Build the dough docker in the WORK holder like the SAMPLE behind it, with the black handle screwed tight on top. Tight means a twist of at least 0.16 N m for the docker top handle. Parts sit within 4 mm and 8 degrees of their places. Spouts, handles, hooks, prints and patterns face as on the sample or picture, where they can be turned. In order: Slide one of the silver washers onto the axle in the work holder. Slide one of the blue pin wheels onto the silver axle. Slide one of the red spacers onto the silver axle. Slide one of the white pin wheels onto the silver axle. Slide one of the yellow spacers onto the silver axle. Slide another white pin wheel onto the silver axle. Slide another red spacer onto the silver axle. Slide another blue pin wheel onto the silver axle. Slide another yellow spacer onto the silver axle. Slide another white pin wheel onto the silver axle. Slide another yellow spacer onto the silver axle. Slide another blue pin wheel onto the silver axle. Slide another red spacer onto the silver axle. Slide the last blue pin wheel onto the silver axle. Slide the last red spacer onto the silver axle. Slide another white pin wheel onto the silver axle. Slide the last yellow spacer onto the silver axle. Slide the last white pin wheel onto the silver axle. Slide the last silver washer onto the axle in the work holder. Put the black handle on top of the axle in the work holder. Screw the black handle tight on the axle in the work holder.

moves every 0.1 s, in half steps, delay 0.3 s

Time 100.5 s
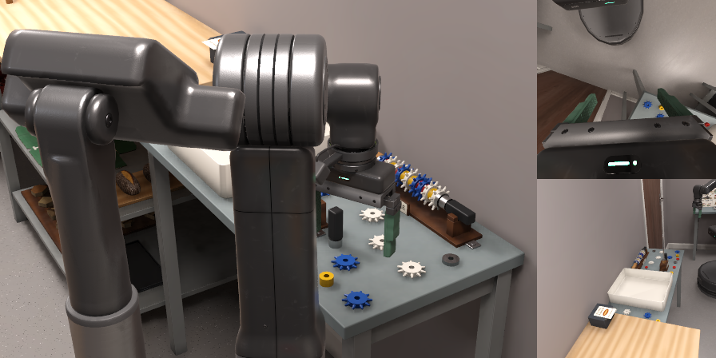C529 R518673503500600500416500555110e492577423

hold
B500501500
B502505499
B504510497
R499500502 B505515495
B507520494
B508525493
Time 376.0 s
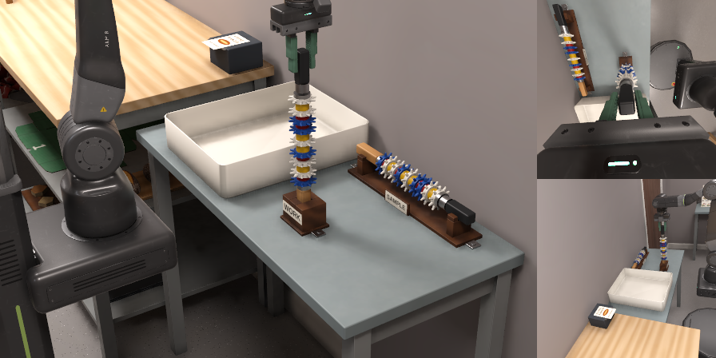C529 R506658635500600500413499451024e417578625

R500500500500510500500
R500500500500548500500
R498500500500586500500
R498500500500600500500
R498500500500602500500
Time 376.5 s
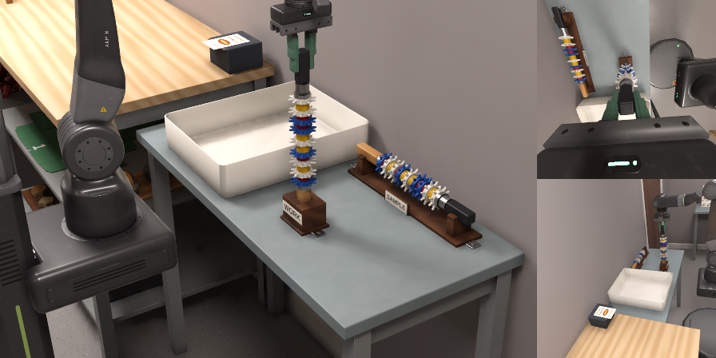C529 R507658635499600500406499465024e417578625

R500500500500604500500
R500500500500604500500
R498500500500602500500
R498500499498602499500
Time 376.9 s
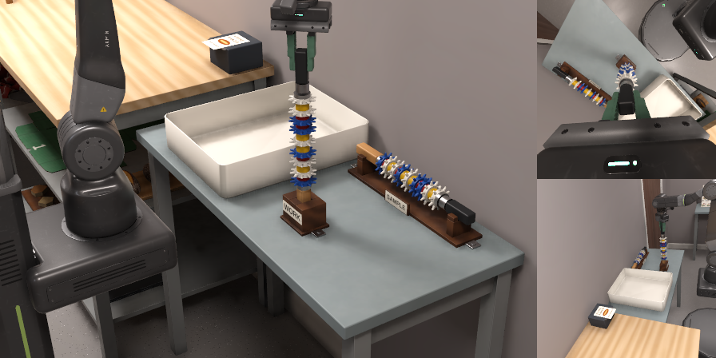C529 R507658635499600500413499550024e417578625

R498500499498602500500
R500500500500604500500
R498500500498604500500
R498500500498602500500
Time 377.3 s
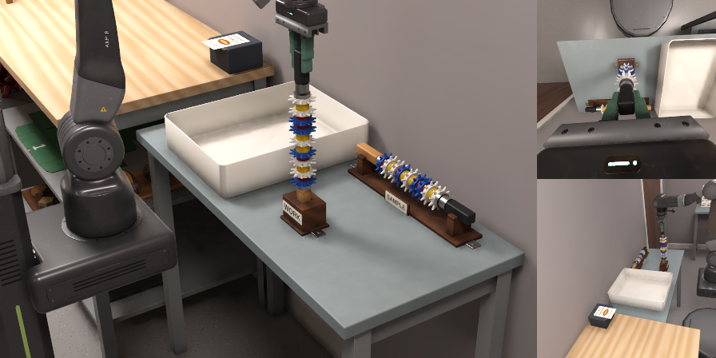C529 R507658635499600500464500593024e417578625

R498500499498602500500
R498500499498602500500
R498500499498604500500
R498500500498604500500
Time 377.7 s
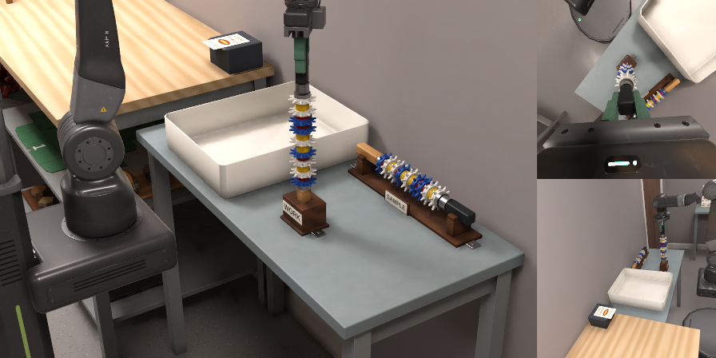C529 R507658635500600500549500587024e417578625

R498500500498602500500
R498500499498602500500
R500500498498602500500
R500500498498604500500
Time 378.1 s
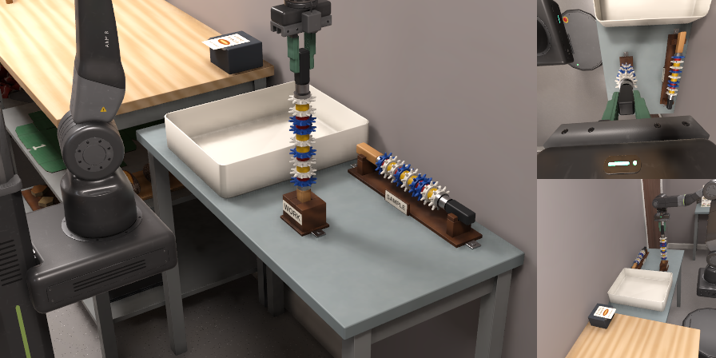C529 R507658635500600500593500536024e417578625

R498500500498604500500
R498500500498602500500
R498500499498602500500
R498500499498594500500
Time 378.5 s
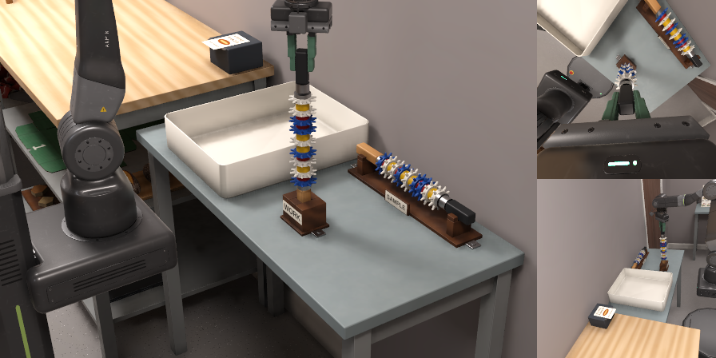C529 R507658635500600500591500459024e417578625

R498500499498556500500
hold
hold
R498500500499500502516
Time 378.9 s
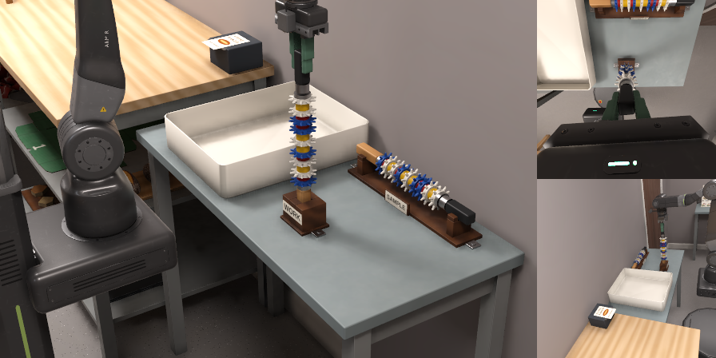C529 R507658635500600500550500413024e417578624

hold
hold
hold
R500498500500500500500
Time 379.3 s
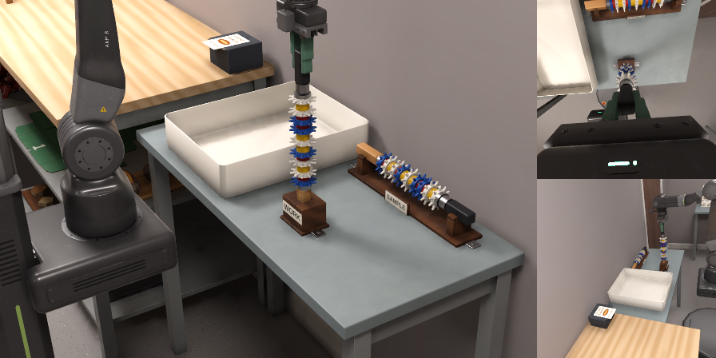C529 R507658635500600500549500413027e417578625

R500498500500472500500
R498500499500430500500
R498500500500406500500
R498498500500398500500
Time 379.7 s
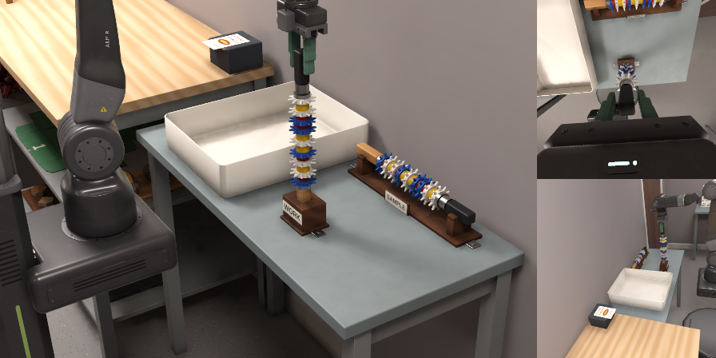C529 R507658635499600499562500422040e417578625

R498498500500396500500
R498500499502398501500
R500500498500398502500
R500500500500398500500
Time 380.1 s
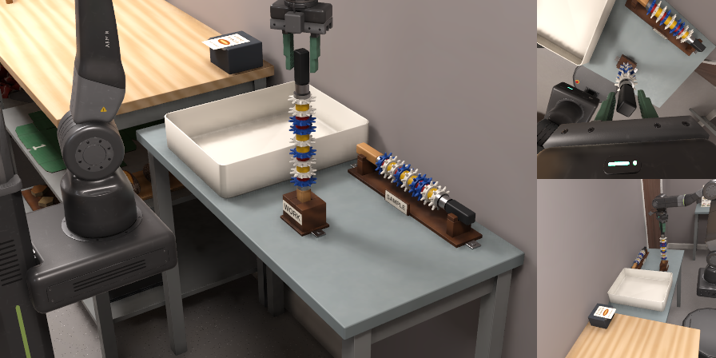C529 R507658635500600499598500478040e417578625

R499500502500396500500
R498498500500396500500
R498498499500398500500
R498498499502398501500
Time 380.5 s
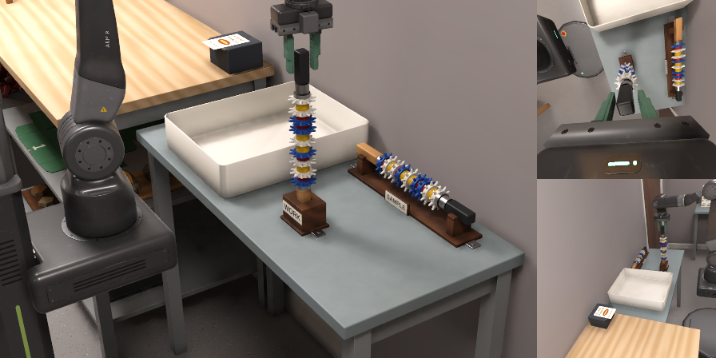C529 R507658635500600499585501553040e417578625

R498500500500398502500
R500500500500398500500
R498500500500396500500
R498498500500398500500
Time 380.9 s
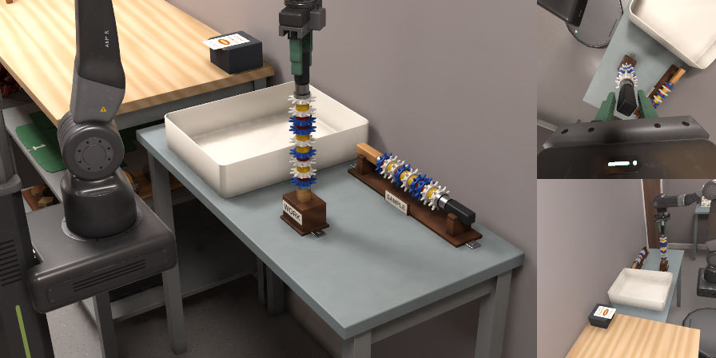C529 R507658635499600500522501597040e417578625

R498498500500424500500
R500500500500466500500
hold
R498500500500500500474
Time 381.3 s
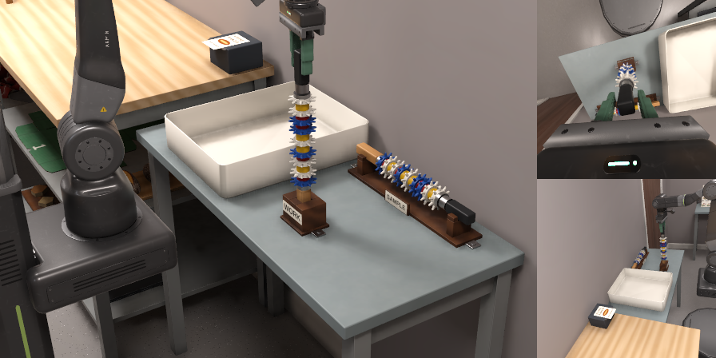C529 R506658635500600499454500589040e417578625

hold
hold
hold
hold
hold
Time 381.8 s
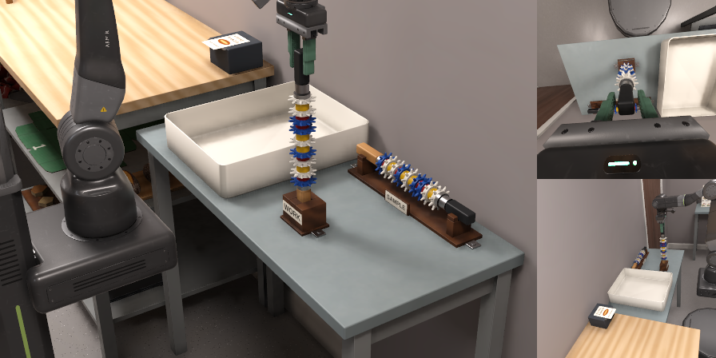C529 R506658635500600499451500587039e417578625

hold
R500498498500524500500
R500498498500560500500
R498498500500582500500
R498498500500588500500
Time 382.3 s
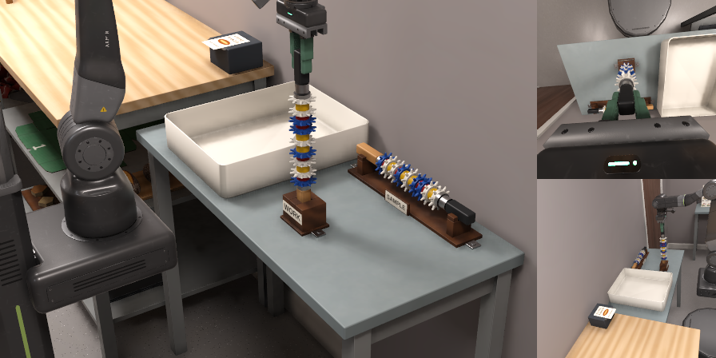C529 R507658635499600500453500588024e417578625

R498498500500588500500
R498498500500588500500
R498498500498588500500
R498498500498588500500
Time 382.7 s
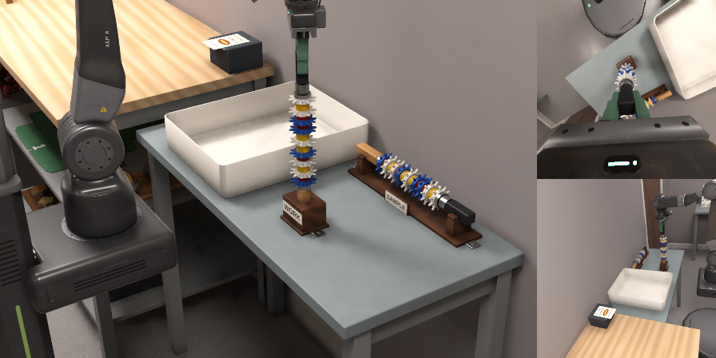C529 R507658635499600500512500599024e417578625

R498498499500578500500
R498498499500560500500
R498498500498542500500
R498498500498528500500
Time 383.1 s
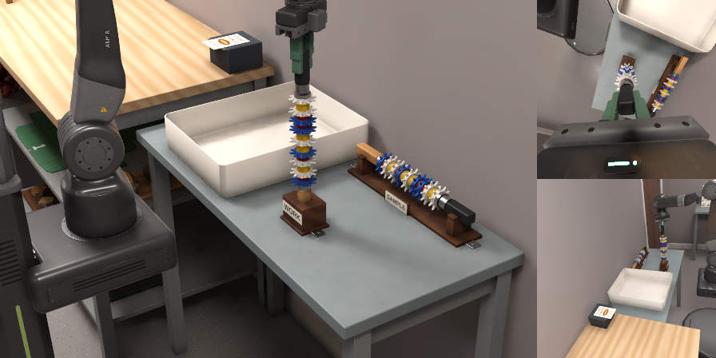C529 R507658635499600500570500571024e417578625

R498498500498516500500
R498498500498510500500
R498498499498508500500
R498498499498508500500
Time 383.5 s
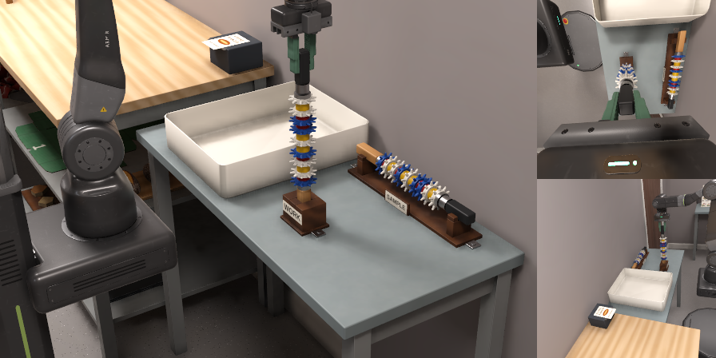C529 R507658635499600500588500548024e417578625

R498498500498508500500
R498498500500500500500
hold
hold
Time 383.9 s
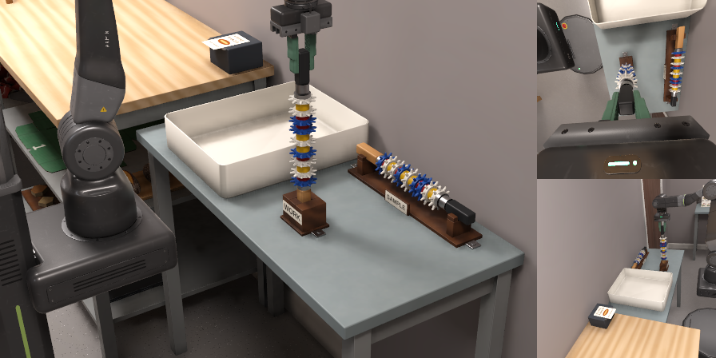C529 R507658635499600500589500545024e417578625

hold
hold
R498498500500496500500
R498498500500492500520
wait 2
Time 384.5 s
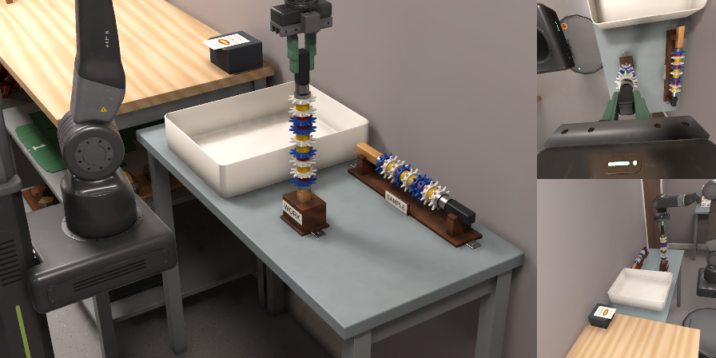C529 R507658635499600500588500547024e417578625

hold
hold
hold
R500498500
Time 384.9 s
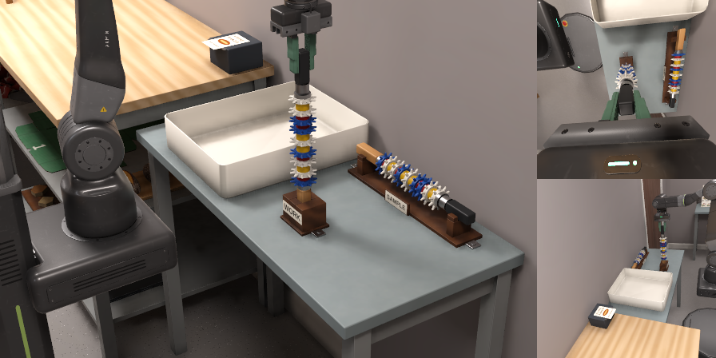C529 R507658635500600500587500549043e417578625

R498480499
R498460499500500498536
R498440500
R498430500
R498436500
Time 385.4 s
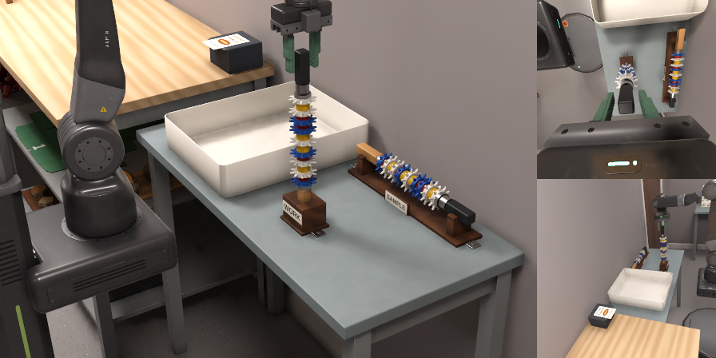C529 R506655635500600500587500549044e416578624

R498448500
R500466500
R500480498
R498488500
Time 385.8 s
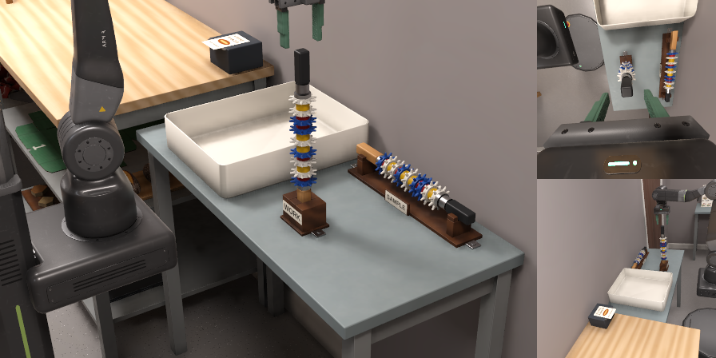C529 R506641635500600500587500549080e414578624

R498492500
hold
hold
hold
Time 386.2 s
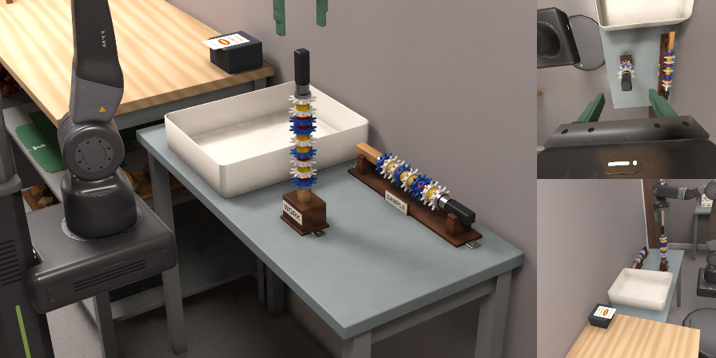C529 R506637635500600500587500549080e415578624

hold
hold
hold
hold
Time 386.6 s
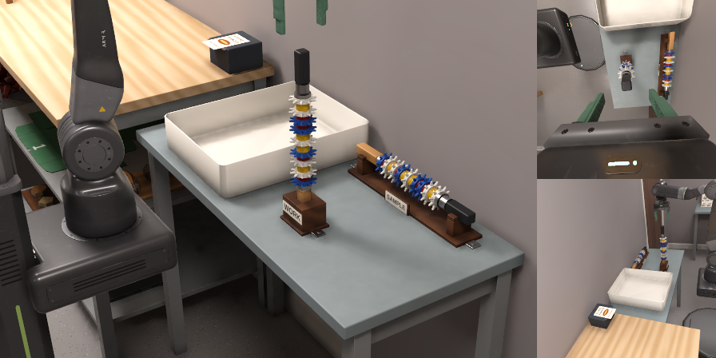C529 R507637635500600500587500549080e415578624

hold
hold
hold
hold
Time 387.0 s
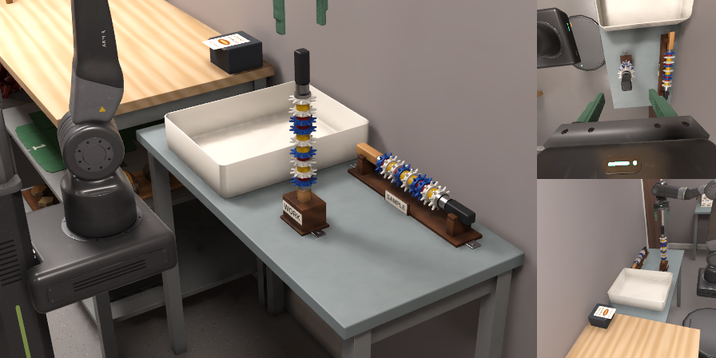C529 R507637635500600500587500549080e415578624

done
